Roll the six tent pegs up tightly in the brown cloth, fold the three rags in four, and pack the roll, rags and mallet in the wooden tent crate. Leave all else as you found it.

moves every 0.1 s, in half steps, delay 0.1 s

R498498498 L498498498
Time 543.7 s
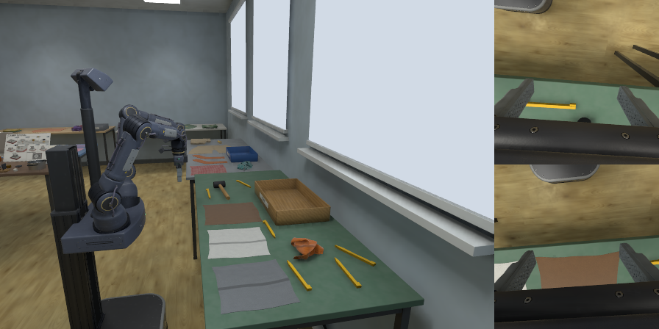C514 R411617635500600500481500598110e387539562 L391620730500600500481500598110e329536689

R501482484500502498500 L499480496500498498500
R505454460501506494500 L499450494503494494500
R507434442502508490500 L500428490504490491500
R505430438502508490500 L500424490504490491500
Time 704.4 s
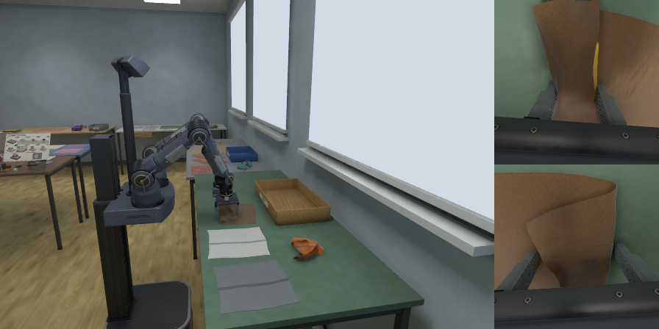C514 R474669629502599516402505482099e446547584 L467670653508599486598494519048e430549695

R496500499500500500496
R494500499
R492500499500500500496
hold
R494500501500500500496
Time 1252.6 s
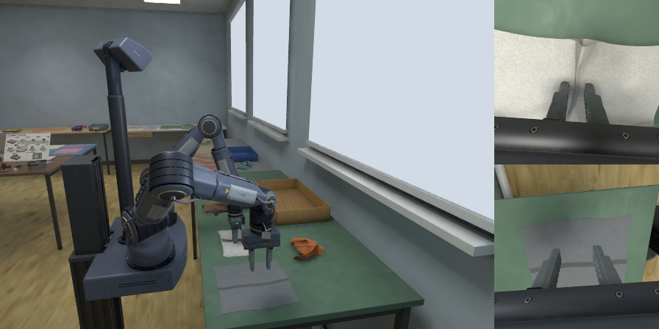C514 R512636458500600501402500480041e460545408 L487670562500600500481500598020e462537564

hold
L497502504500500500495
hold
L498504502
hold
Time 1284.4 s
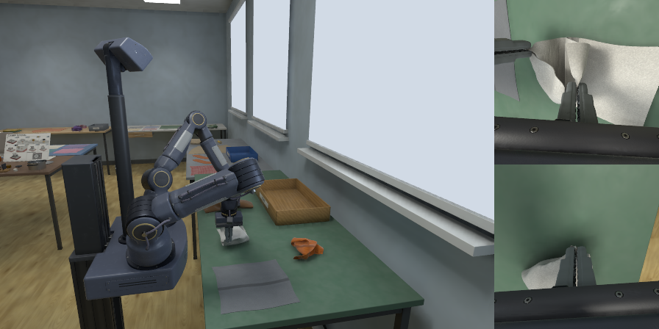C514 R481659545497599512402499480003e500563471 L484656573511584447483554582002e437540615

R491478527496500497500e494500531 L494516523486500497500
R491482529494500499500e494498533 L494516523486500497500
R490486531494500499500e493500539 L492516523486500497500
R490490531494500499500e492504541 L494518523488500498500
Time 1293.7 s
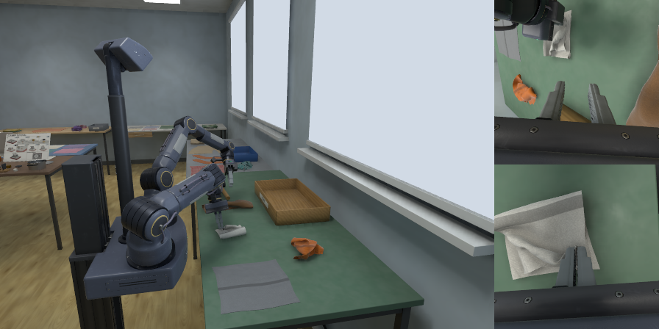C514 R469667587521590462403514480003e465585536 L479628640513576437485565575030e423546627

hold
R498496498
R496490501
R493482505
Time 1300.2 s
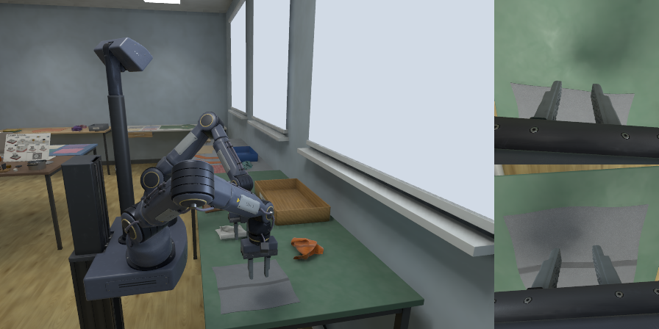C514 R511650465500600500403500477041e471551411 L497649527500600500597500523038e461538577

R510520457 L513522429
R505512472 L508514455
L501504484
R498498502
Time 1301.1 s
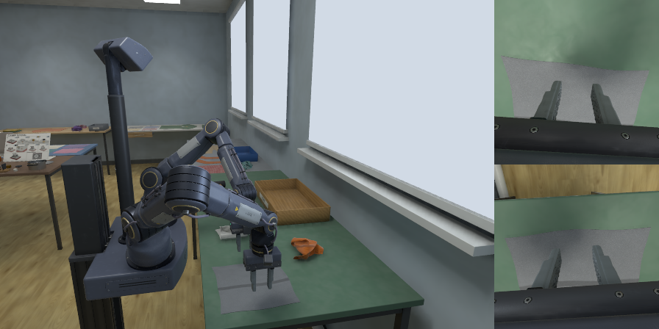C514 R513653457500600500403500477041e469553408 L499653515500600500597500523038e468544566

R497498504
hold
hold
R498518502 L498518500
R498536502 L500538500500502500500
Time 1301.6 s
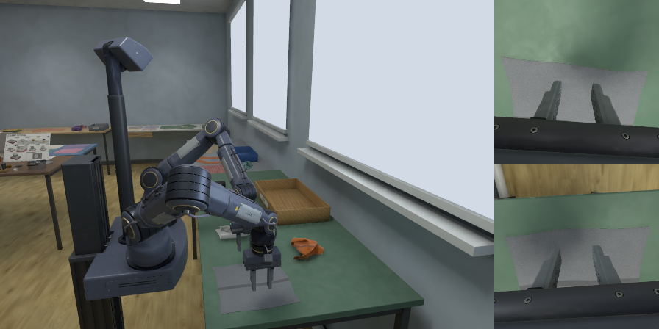C514 R513653457500600500403500477041e469553408 L500653515500600500597500523038e468544567

R500546502 L500546500
R500546502 L500546502
R498544502e521536498 L498546502
R496542501e519536495 L498544502
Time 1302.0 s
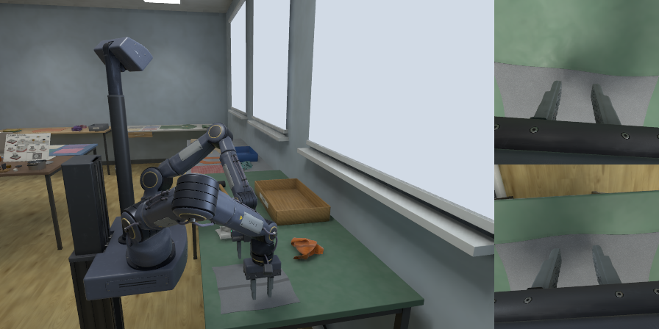C514 R513663457500600500403500477041e473558408 L500662515500600500598500522038e472549564

R496526501 L498526502
hold
R498498502
hold
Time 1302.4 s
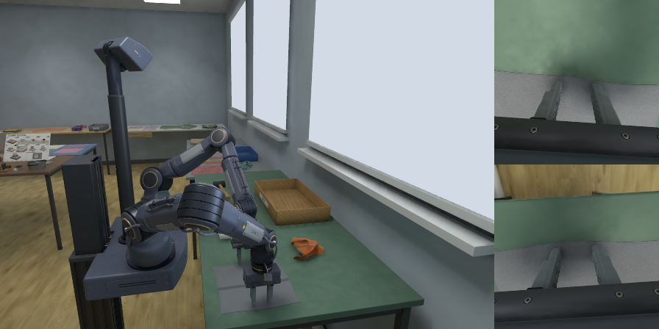C514 R513669458500600500403500477041e476563407 L500669515500600500598500522038e474552562

hold
R498500500 L498502500
R498504500 L498506500
R498506500 L498508502
R500506502498500500500 L500506502
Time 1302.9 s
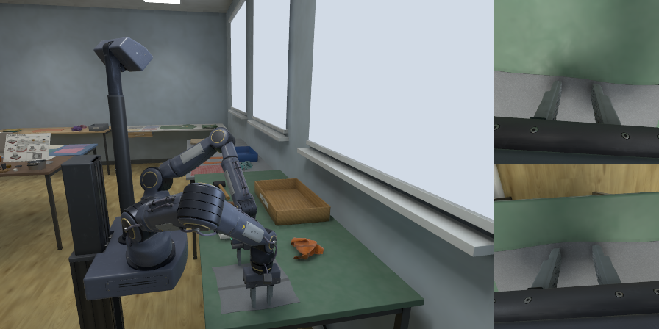C514 R513669457500600500403500477041e476563407 L500669515500600500598500522038e475553561

hold
R498500502
hold
hold
hold
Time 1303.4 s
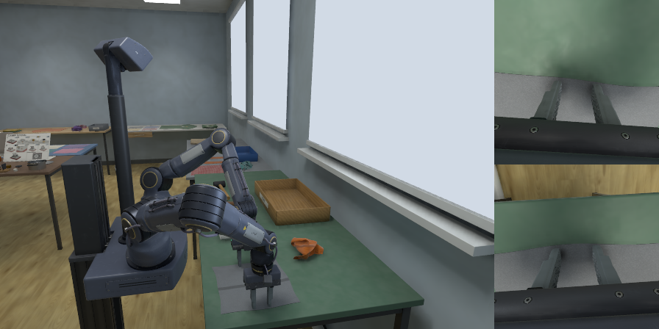C514 R513670457500600499403500477041e477564407 L500670515500600500598500522038e475553561

R498500502 L498500502
R498502502 L498502502
R498502502 L498504502
R498504502500500500494 L498506502500500500497
L498504502
hold
R498502502
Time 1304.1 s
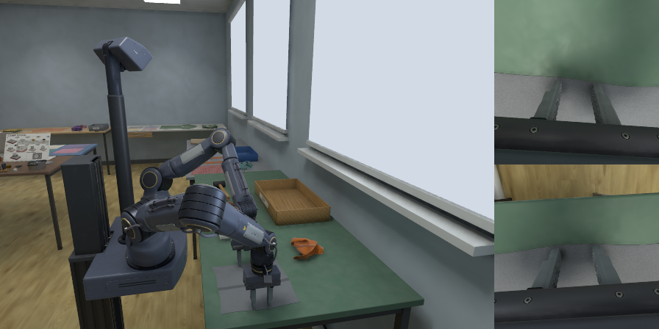C514 R513670457500600499403500477041e477564407 L500670515500600500598500522038e475553561

hold
hold
R498502502500500500496 L498502502500500500495
hold
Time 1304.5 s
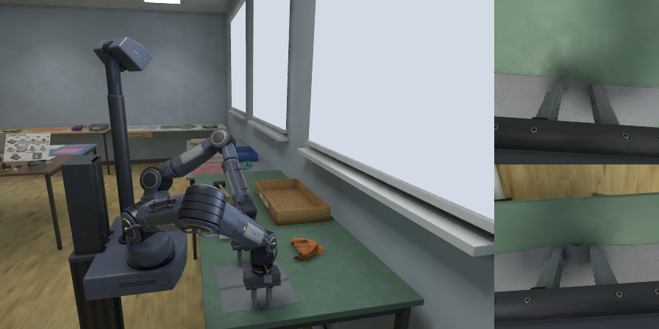C514 R513670457500600499403500477035e477564407 L500670515500600500598500522036e475553561

R498502502500500500496 L498502502500500500496
hold
R498502502500500500496 L498504502500500500496
hold
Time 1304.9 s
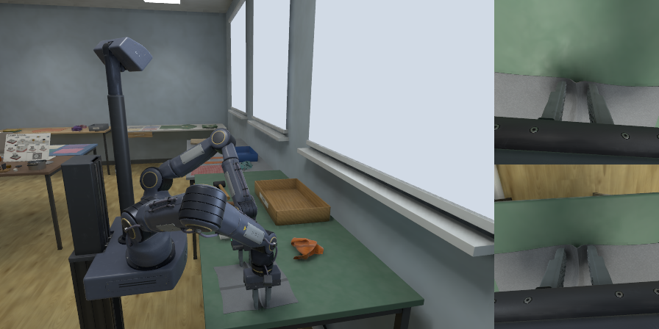C514 R513670457500600499403500477027e477564407 L500670515500600500598500522027e475553561

R498504502500500500495 L496502501500500500496
hold
R496502501500500500496 L498504502500500500495
hold
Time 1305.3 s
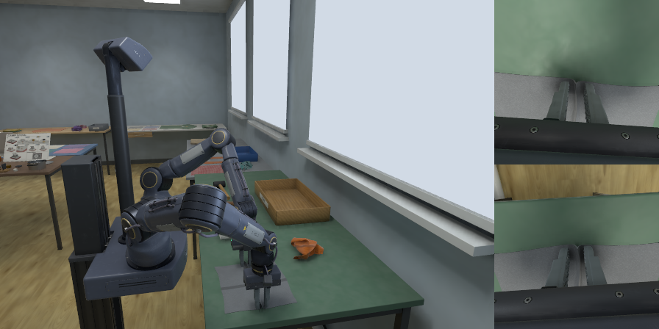C514 R513670457500600499403500477019e477564407 L500670515500600500598500522019e475553561

R498502500500500500496 L498504502500500500496
hold
R498504502500500500497 L498502502500500500497
hold
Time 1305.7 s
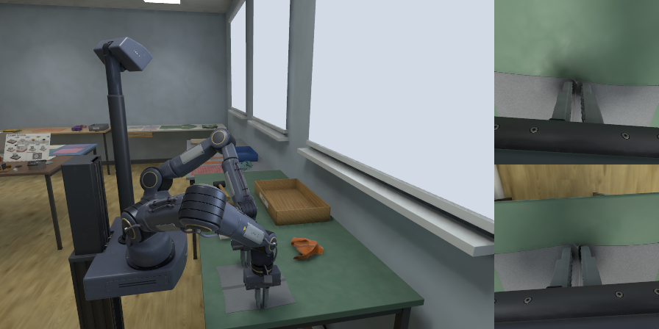C514 R513670457500600500403500477011e477564407 L500670515500600500598500522011e475553561

R498502502500500500497 L498504502500500500497
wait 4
L498502502
hold
hold
L498504502
hold
R498504500
hold
hold
R498502502
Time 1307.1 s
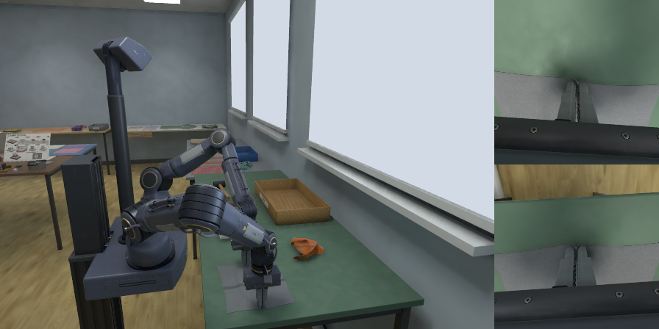C514 R513670457500600500403500477003e477564407 L500670515500600500598500522003e475553561

hold
hold
L498502502
hold
R498504502
L498504502
R498502500
hold
hold
R498504502
L498502502
hold
R498502502 L498504502
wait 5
R498504502
L498502502
hold
R498502502 L498504502
hold
hold
hold
R498504502
hold
hold
R498502502
hold
hold
L498502502
R498504502
hold
R498502502 L498504502
hold
hold
hold
R498504502
hold
hold
R498502502
hold
hold
R498502502500500500497 L498502502500500500497
hold
hold
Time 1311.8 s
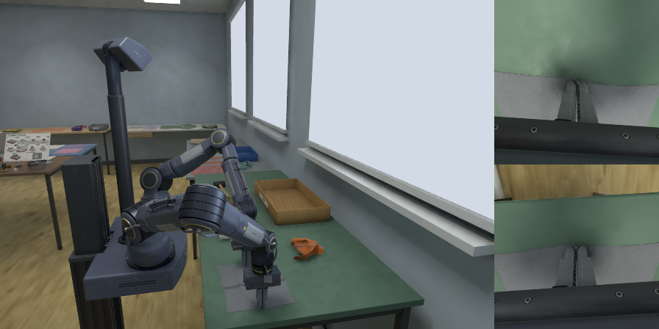C514 R513670457500600499403500477003e477564408 L500670515500600500598500522003e475553561

hold
hold
hold
R494480501500502500500 L495482503
R490460498 L492460501
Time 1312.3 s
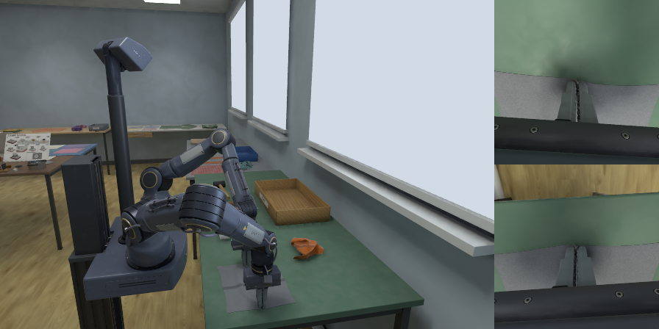C514 R513670457500600500403500478002e477564408 L500670515500600500598500522002e475553561

R485448493500502502500 L487448496498500502500
R480450488499502504500 L480450488497502506500
R477452484499500506500 L479452484499502508500
R475454481499500508500e465472494 L475454481499500508500
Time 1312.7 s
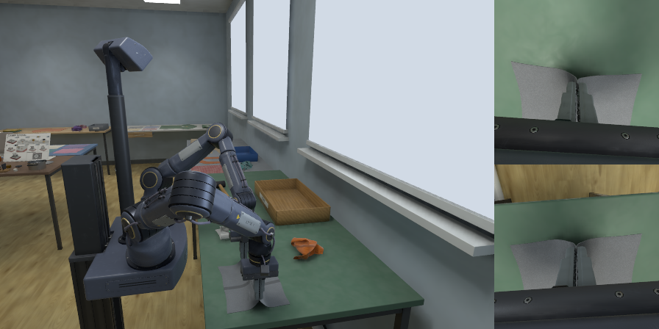C514 R510660455498600499402498479002e471556407 L497660513498600499598503521002e472548564

R473456479499502508500e465474494 L475456481499500506500
R473456481499502508500e464472495 L475456481499500506500
R473454481499500508500 L473454481499502508500
R471456478499500508500 L473458479499502508500
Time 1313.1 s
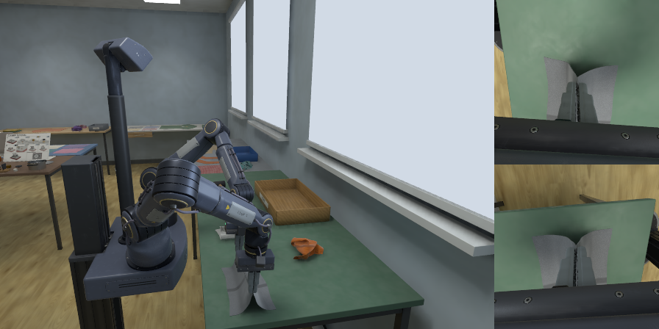C514 R505651451493600499402493479002e463549406 L492651509493600498597507521002e468544564

R468462474499500508500 L470464474499500508500
R465470469499502508500 L467470470499500508500
R463472467497502508500 L465472467497500508500
R465472469497500508500 L465472469499500508500
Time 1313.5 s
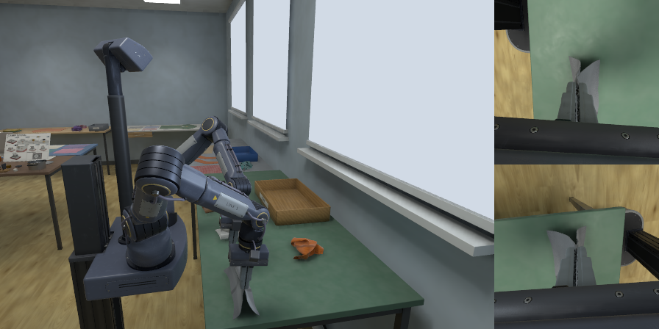C514 R499643445487599498403487480002e454542407 L486643503487599497597513520002e466541563

R463472469499500508500 L465472467499502508500
R463474467499500508500 L465474467499502508500
R461480466499500508500 L463482469497500508500
R459486468499502508500e468484506 L459486468497500508500
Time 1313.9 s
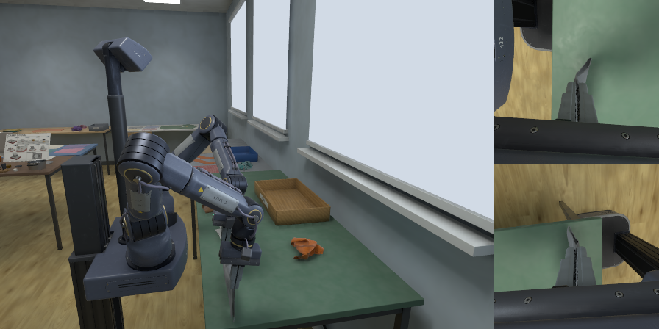C514 R491638438482598496404482480002e446536409 L479638495482598496596519520002e465540561

R457494470499502508500 L457496470498500510500
R456502472496500509500 L458502472499500508500
R473502483 L473502483499500506500
R489500494
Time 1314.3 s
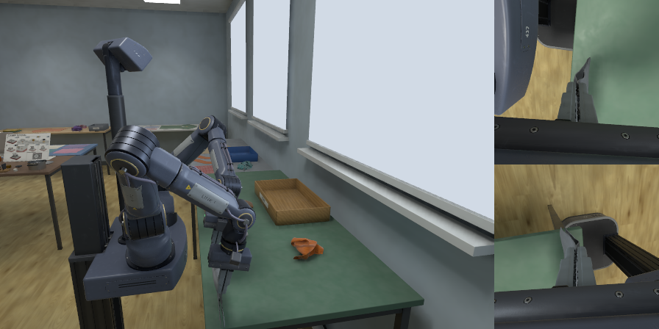C514 R483637431476597495405476481002e439532411 L471637489476597495595524519002e465540557

L498500502
hold
hold
hold
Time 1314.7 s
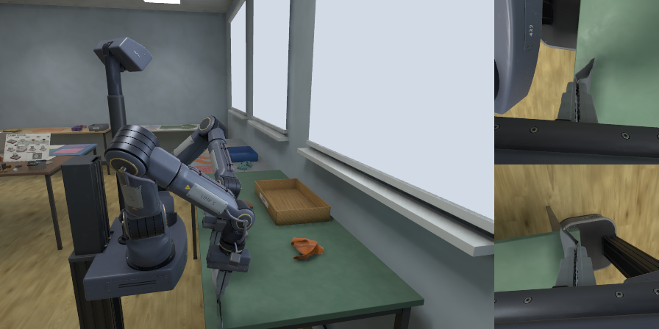C514 R482637431476597495405475481002e439532411 L471637489475597495595525519002e465541556

hold
hold
hold
hold
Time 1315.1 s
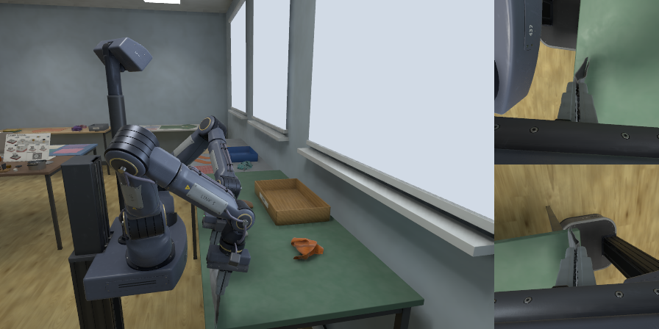C514 R482637431476597495405475481002e439532411 L471637489475597495595525519002e465541556

hold
hold
hold
hold
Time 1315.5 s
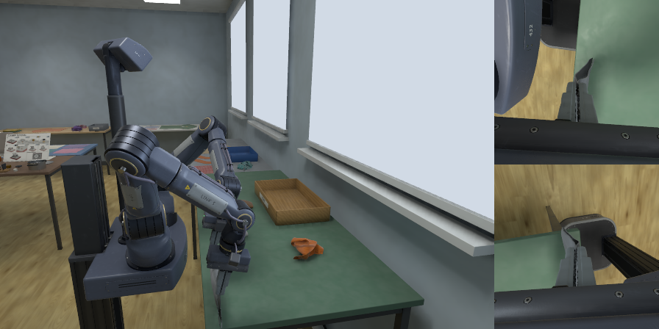C514 R482637431476597495405475481002e439532411 L471637489475597495595525519002e465541556

hold
hold
hold
hold
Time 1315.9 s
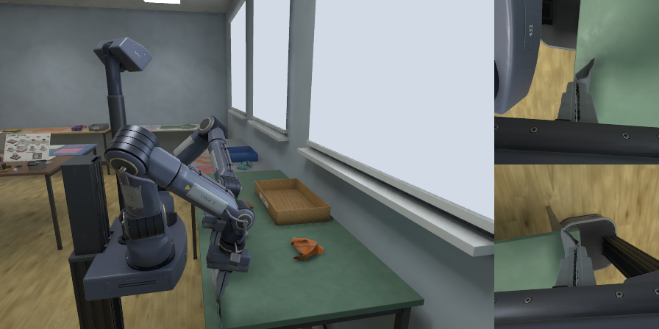C514 R482637431476597495405475481002e439532411 L471637489475597495595525519002e465541556

hold
hold
hold
R504510499500500502500 L504512499
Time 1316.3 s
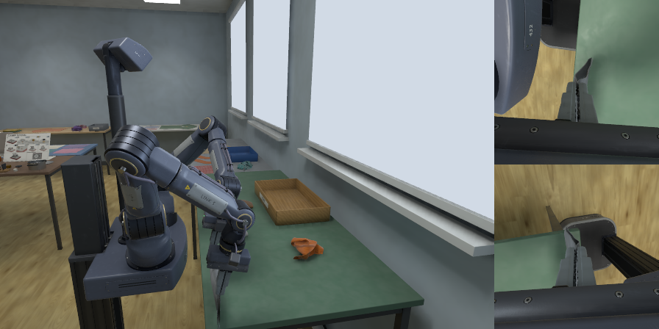C514 R482637431476597495405475481002e439532411 L471637489475597495595525519002e465541556

R511522498499500506500 L511524498499500504500
R518526499499500508500 L518526499499500506500
R522522502499498508500 L520522502497500508500
R521518506499498508500 L521518506497500508500
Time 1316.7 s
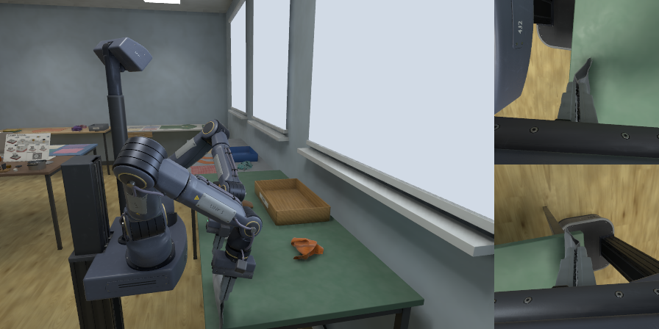C514 R486642430472596494406471481002e444538407 L474642488472596495594528519002e468544555

R523516508498500510500 L523518506498500510500
R523516506496500511500 L523518506498500512500
R521518506496500511500 L521520506498500512500
R519520506498500512500 L519522508498500512500
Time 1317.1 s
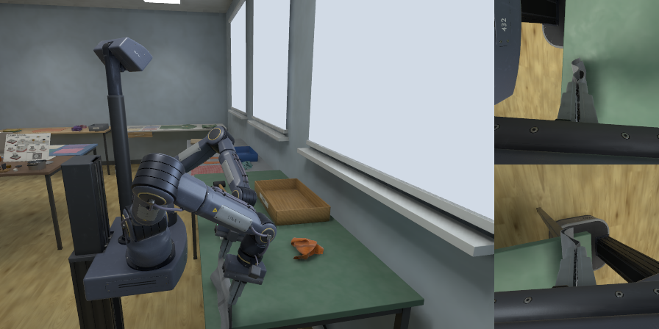C514 R491646431464593493409463481002e454546404 L479646489465593493591536519002e473551556

R517522505498500512500 L517522505498500512500
R517524505498500512500 L519522506496500511500
R519522506498500512500 L519522506496500511500
R517522505496500513500 L517524505497500514500
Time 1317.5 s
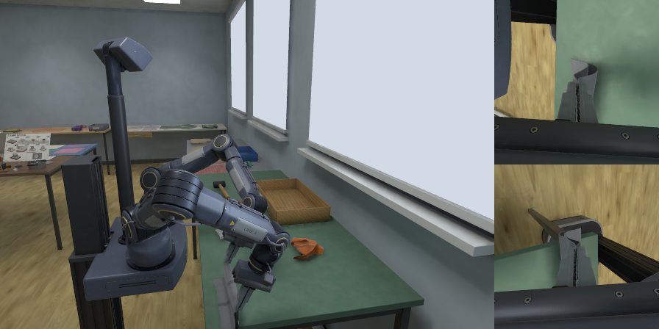C514 R495651432456589491413455482002e464554403 L484651490457590491588544518002e478559557

R517522505496500513500e544548504 L517524505497500514500
R517522505497500514500 L517522505497500514500
R519522508497500514500 L517522507497500514500
R519522508496500513500 L517524507497500514500
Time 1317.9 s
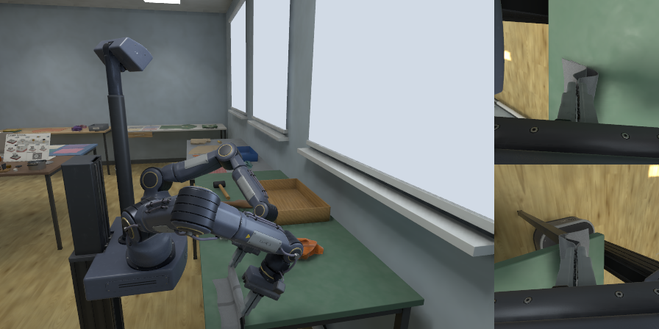C514 R500656433447584490418446483002e473564404 L488656491447584489583554517002e482568556

R517522505496500513500 L519524506496500513500
R517522505497500514500 L519522506496500513500
R519522506497500514500 L519520506497500514500
R519520506497500514500 L519520506497500514500
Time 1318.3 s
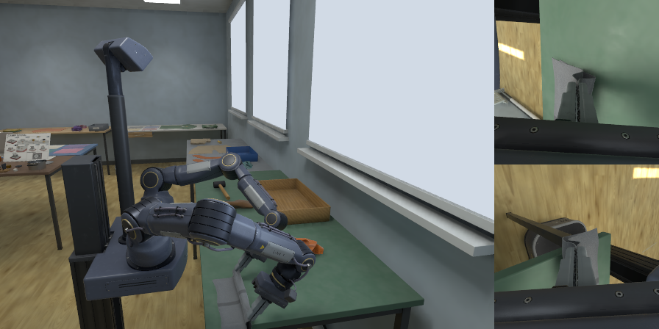C514 R504661434438578488424437485002e482572408 L493661492439578487577562515002e484578555

R519520506497500514500 L519520506497500514500
R521518506498500512500 L521520506497500514500
R521516506496498509500 L519518506498500512500
R511510504497498506500 L511512504
